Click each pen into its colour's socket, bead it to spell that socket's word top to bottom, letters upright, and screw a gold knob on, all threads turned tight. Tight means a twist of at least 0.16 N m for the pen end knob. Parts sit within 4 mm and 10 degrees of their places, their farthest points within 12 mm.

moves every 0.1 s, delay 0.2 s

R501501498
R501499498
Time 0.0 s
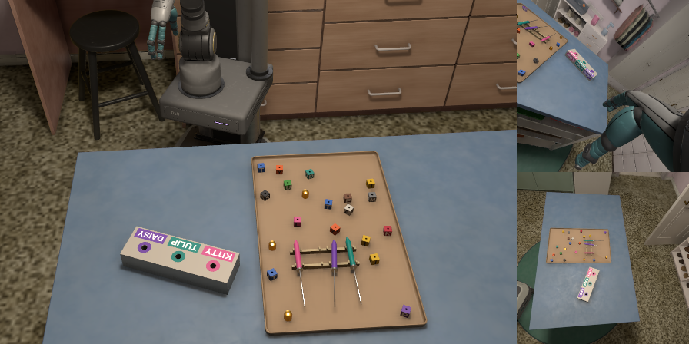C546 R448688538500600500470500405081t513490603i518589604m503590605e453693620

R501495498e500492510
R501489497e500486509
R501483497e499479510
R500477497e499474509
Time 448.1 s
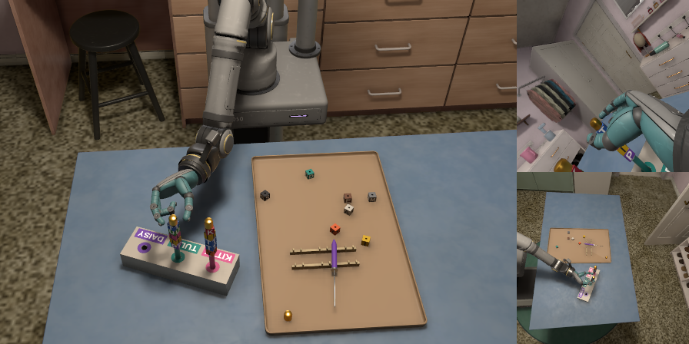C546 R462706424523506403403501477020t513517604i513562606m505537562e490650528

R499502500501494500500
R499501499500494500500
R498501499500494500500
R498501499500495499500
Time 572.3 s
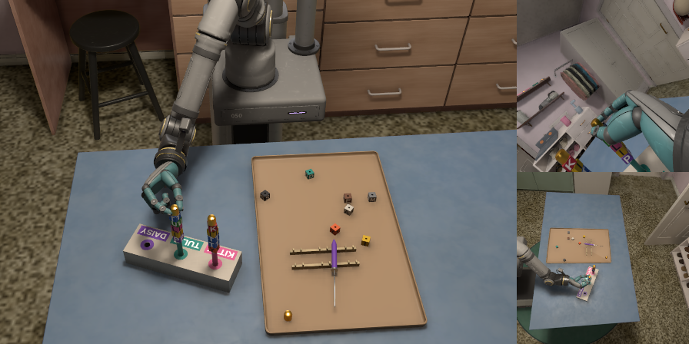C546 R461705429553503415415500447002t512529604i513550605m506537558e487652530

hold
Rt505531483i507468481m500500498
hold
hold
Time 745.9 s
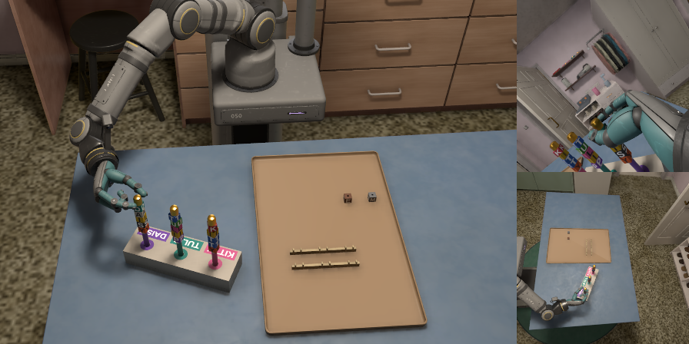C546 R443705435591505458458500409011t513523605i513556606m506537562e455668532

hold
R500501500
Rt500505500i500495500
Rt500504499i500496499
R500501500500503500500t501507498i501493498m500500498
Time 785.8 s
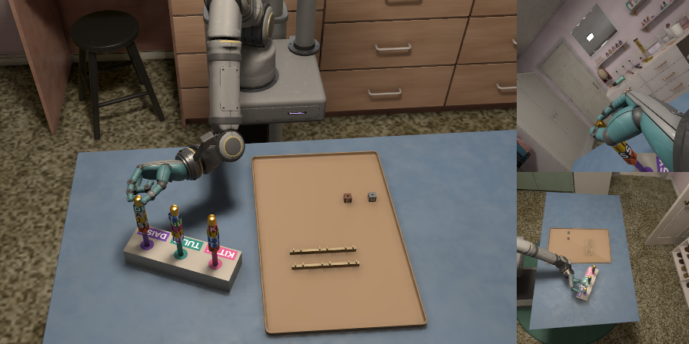C546 R445703434480503402402499520005t514528604i513553606m506538553e483654529

R492506502503446499500t499497500m500500505
R492506500502446500500m500500505
R491505499502445500500i499500500m500500505
R491506498502443500500t499498501m499499504e456542489
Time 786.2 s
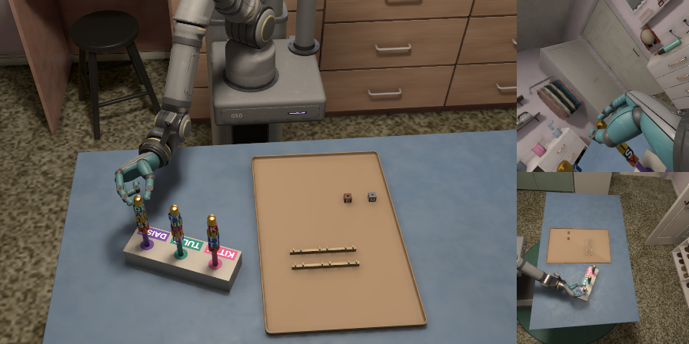C546 R445703434538504408408499461009t514525604i513556606m506537556e473650537

R492507499503448500500
R494509500504458501500m500500502
R497508501504472501500
R499505501502484501500
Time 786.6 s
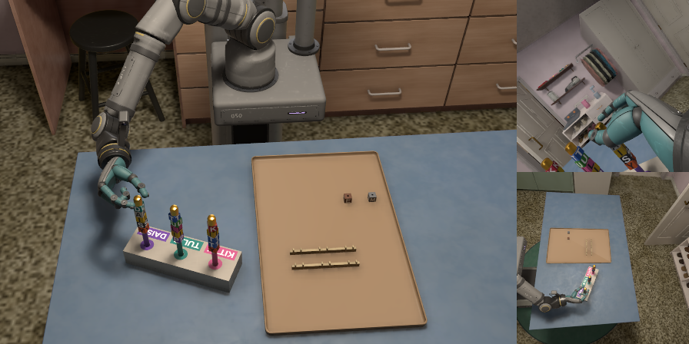C546 R444703434583503444444498417011t513522605i513556606m505536561e459661535

R500503500501493500500m500500501
hold
hold
hold
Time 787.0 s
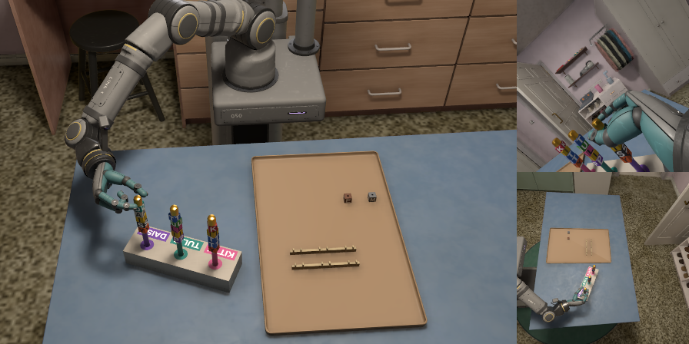C546 R443705434592505461461500408012t513522605i512556606m506536562e454671531

R500501499499494499500
R499502499499490498500
R499503499499490499500
R500503500500493499500
hold
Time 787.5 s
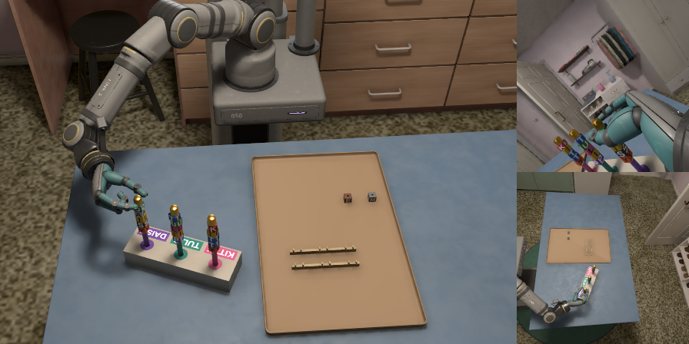C546 R443705434594504467467500406012t513522605i512556606m506536562e453676530

hold
R500501500
hold
hold
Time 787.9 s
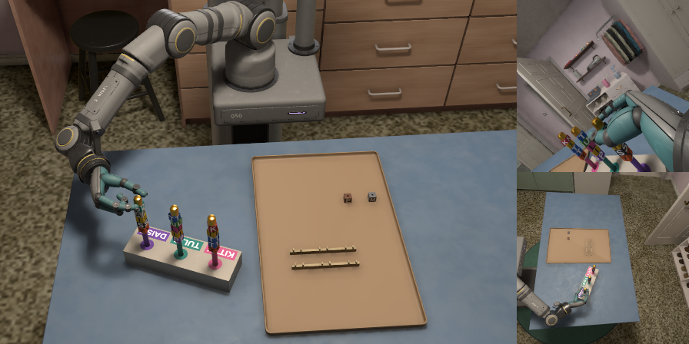C546 R444705435596503471471500404012t513522605i512556606m506536562e452678529

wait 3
Rt500507500i501494500
hold
Rt500507499i501493499
Rt500507499i500499499
Rt500507498i501491498
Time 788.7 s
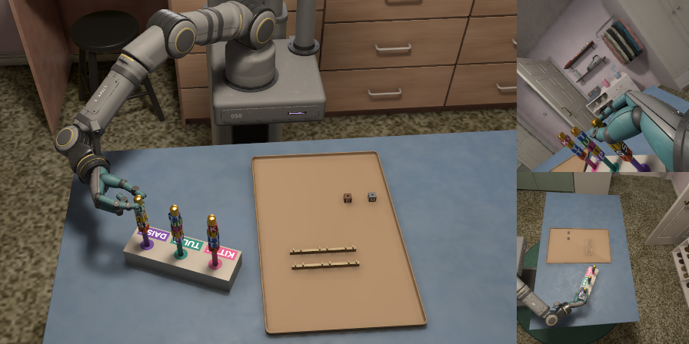C546 R443705434596503471471500404005t513527605i513553606m505536562e452678529

Rt502519493i504478492m500500498
Rt504529485i506468483m500500497
Rt504532482i507466480
Rm500500497
hold
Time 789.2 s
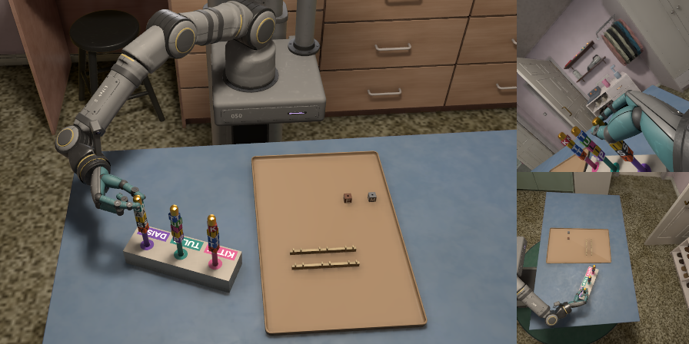C546 R444705434596503471471500404000t513531604i513550605m506536561e452678529

Rm500500497
hold
hold
R499501500t504529484m500500497
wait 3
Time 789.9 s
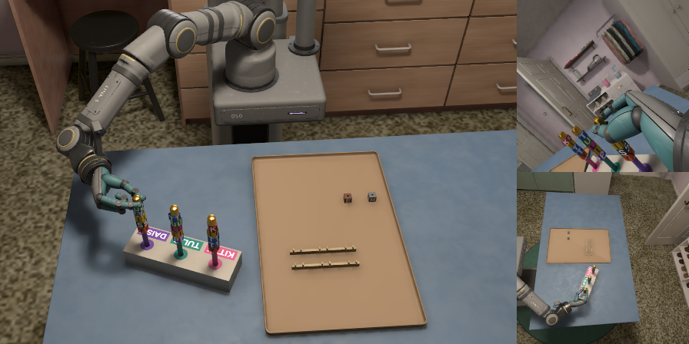C546 R444705434596503471471500404000t513533604i514549605m506537555e453678529

Ri506471482m500501499
Rt504526485i505475485
Ri505478486m500501499
Rt505522487i504480488
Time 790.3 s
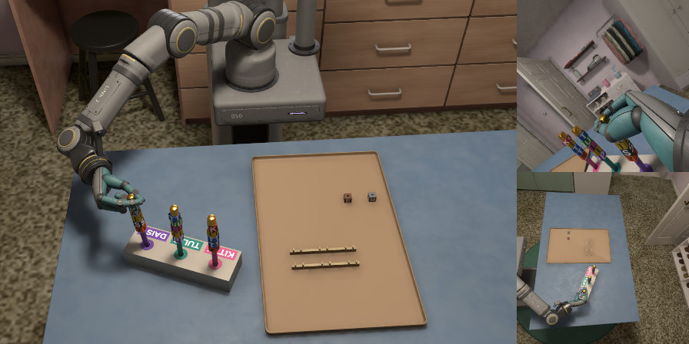C546 R445705434596503471471500404000t512537602i515542603m506537554e453678529

Rt502509495i502492496
Rt500497499i501502500
Rt499496499i500503500
Rt499496500i500504501m500500501
Rt499497500i500503500
Rt499497500i499503500
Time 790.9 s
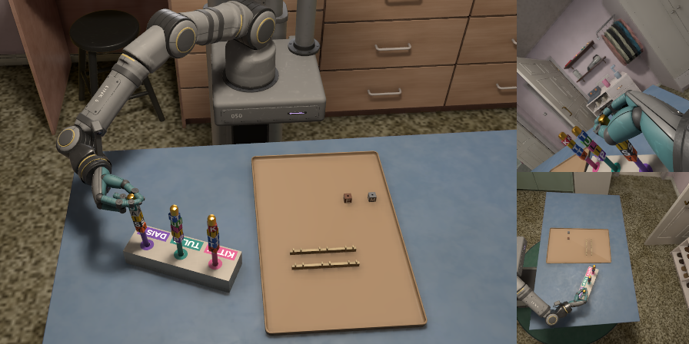C546 R444705434596503471471500404000t512534602i515545603m506538553e453678529

Rt500491502i498507501m500499504
Rt501490503i498507502m500500505
Ri499506501m500500505
Rt501497501i499503501
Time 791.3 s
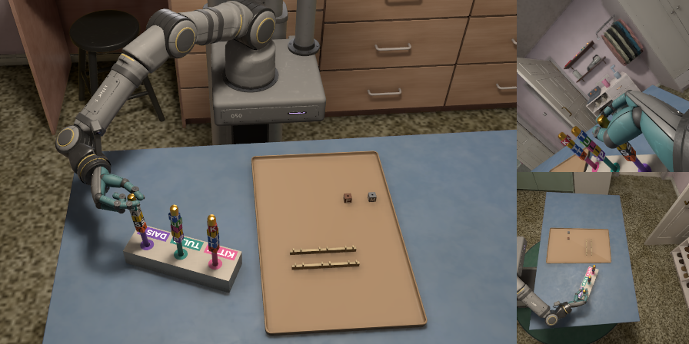C546 R444705434596503471471500404002t511529602i515550604m506538555e453678529

hold
Rm500500502
R500501501500504500500
R499500502500511500500
R499500503500516500500t500501500m500500501
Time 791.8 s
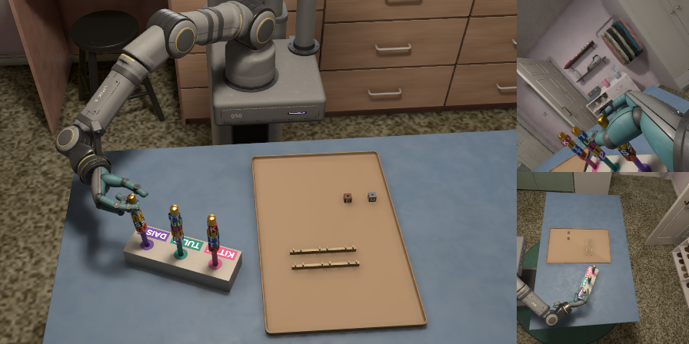C546 R444705434596503471471500404013t513522604i513556606m506537560e453678529

R500500503500519500500i500501500
R501501503500520500500
R502501503500520500500m500499501
R502501503500516501500
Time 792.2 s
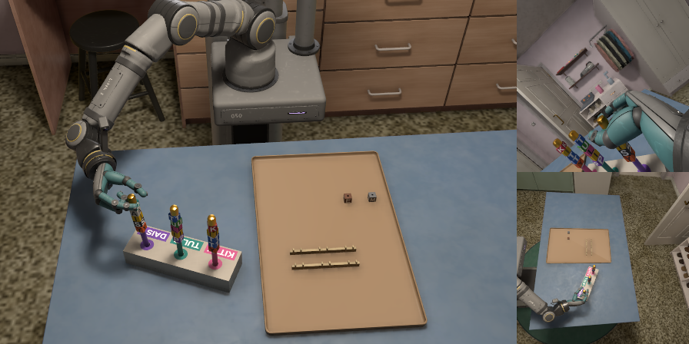C546 R443705435591503458458500409012t513522604i513556606m506537561e454670532

hold
R501502500
hold
hold
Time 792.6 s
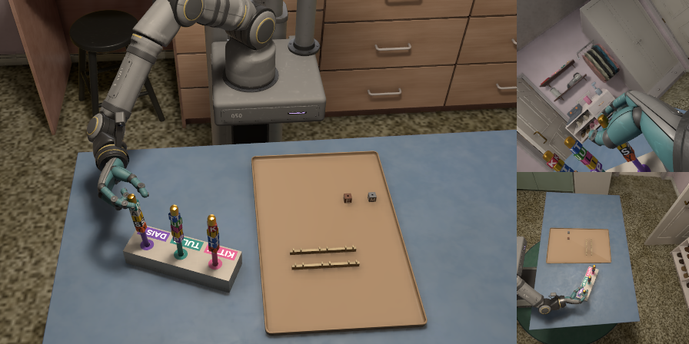C546 R444705435581503442442500419012t513523604i513557606m506536562e457662535

hold
R497501501
R494501502
R491501503
R491502503
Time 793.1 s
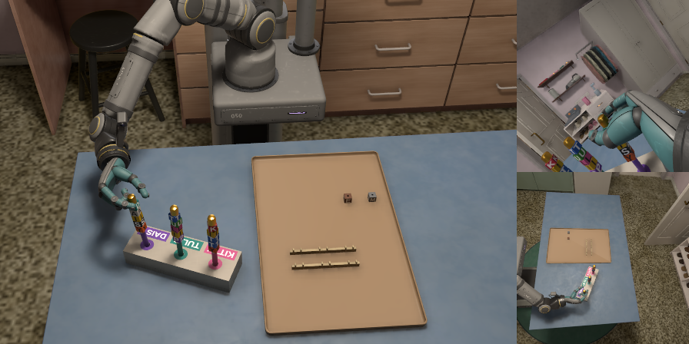C546 R444705435581504441441500419012t513523604i513557606m506536562e458662535

hold
R497501501
hold
Rt500502500i500497500
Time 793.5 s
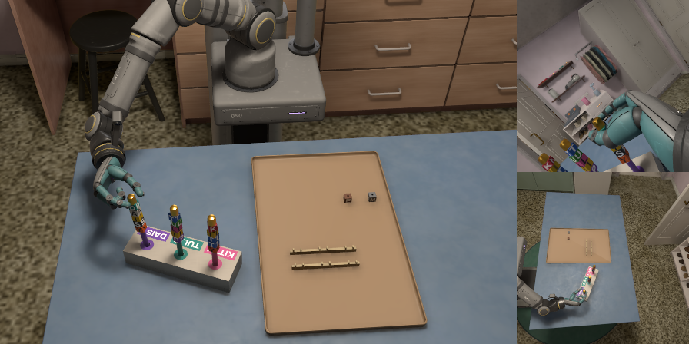C546 R441705436581504441441500419012t513523604i513557606m506536562e457662536

Rt500504500i500495500
Rt500504500i500494500
Rt500504500i500494500
Rt500504500i501494500
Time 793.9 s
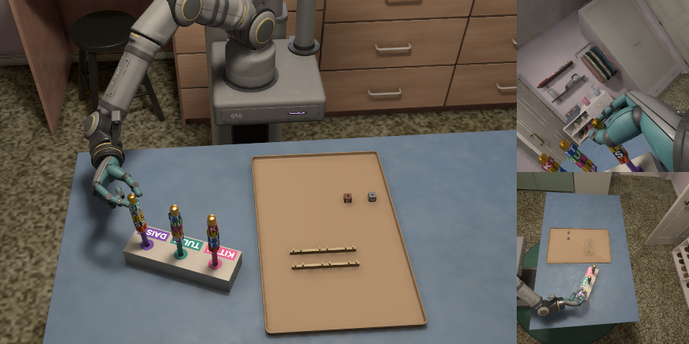C546 R441705436581504441441500419008t513525604i513554606m506536562e457662536

Rt500501500i500497499
Rt500505498i501493497m500500498
Rm500500497
Rt501508498i501493498
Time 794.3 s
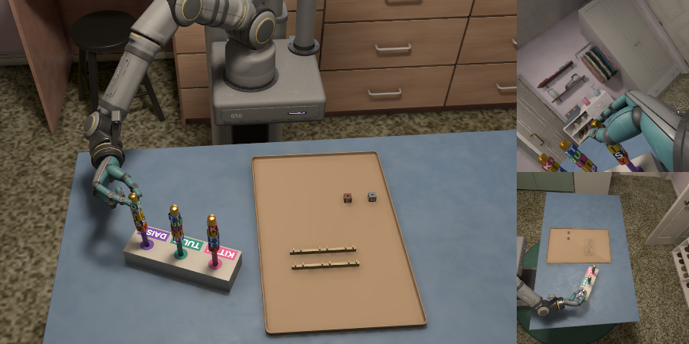C546 R441705436581504441441500419005t513526605i513550606m506536562e457662536

Rm500500497
hold
Rm500500497
Ri501492498
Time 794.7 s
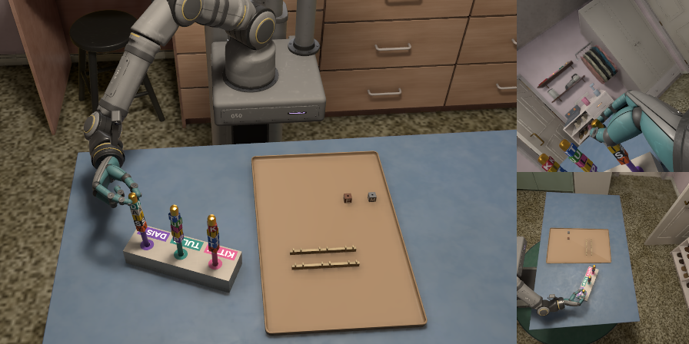C546 R441705436581504441441500419004t513527604i513550606m506537559e457662536

Rm500500497
hold
hold
R504500499
R507499497
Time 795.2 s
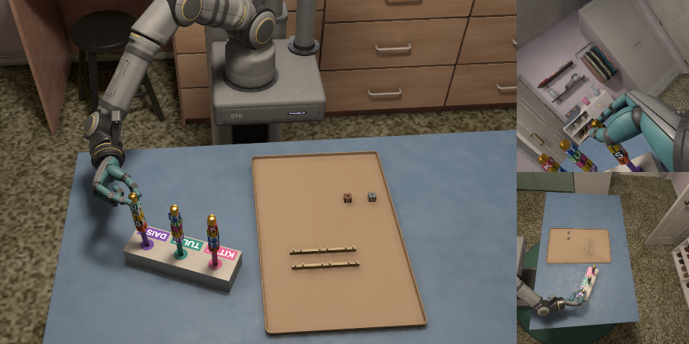C546 R441705436581504441441500419004t513527604i513549606m506537555e457662536

R509497496
R508496497
R505499498
R503503499t501506498i501494498m500501500
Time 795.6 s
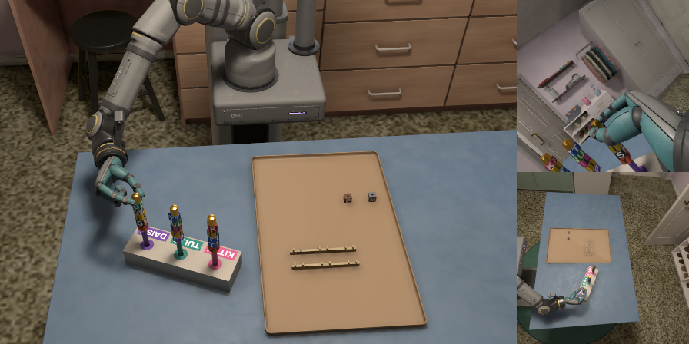C546 R443704435581504441441499419004t513527604i513549606m506537555e457662536

R501505499t500502500i500498500m500501500
Rt500499500i500501500m500499500
Rt500499500i500501500m500499500
Rt500498500i500502500
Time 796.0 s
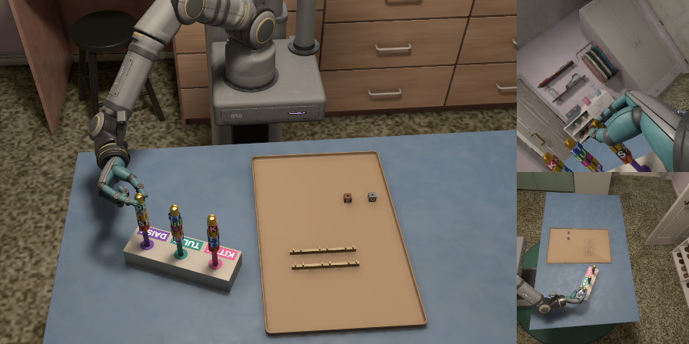C546 R444704435581504441441500419006t512526605i513550606m506537555e458661535

Rt501498500i500502500
Rt500495500i499507500m500500501
Rt500491500i499511499m500499503
Rt500494500i500509499m499500506
hold
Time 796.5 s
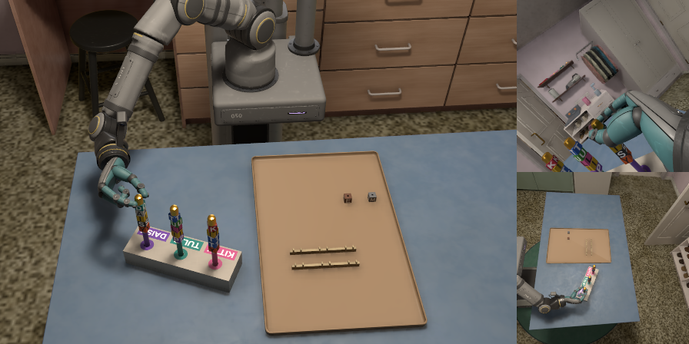C546 R444704435581504441441500419010t513523605i513553606m506536555e458662535

Ri500501500m500501504
hold
hold
hold
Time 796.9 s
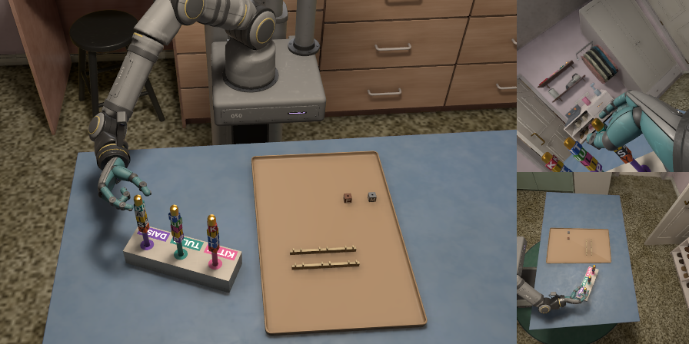C546 R444704435581504441441500419020t513517605i513562605m505536561e458662535

hold
hold
hold
hold
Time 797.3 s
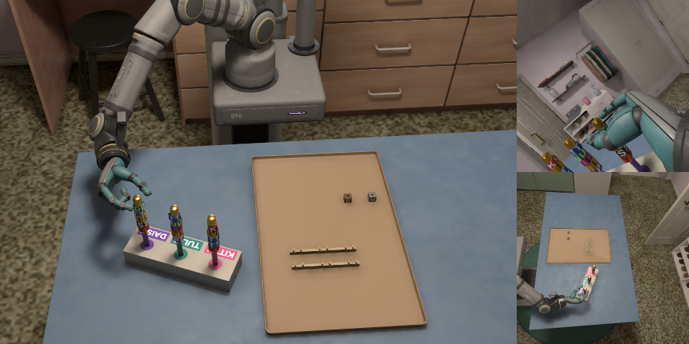C546 R444704435581504441441500419020t513517605i512562605m506537562e458662535

hold
hold
hold
hold
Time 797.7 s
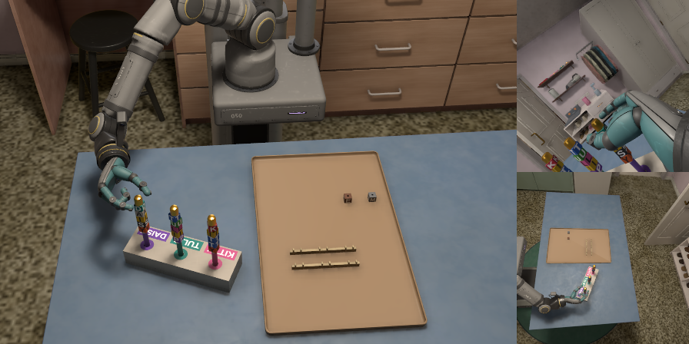C546 R444704435581504441441500419020t513517605i512562605m506537562e458662535

hold
hold
hold
R500500500
